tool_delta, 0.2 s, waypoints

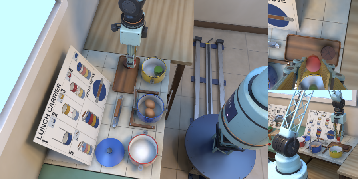R -5 866 679, -2 100 0, 15 0 99, 40. Camera 1836, 1 86 51, 100 -1 0

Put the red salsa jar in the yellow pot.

R450511501500498500492
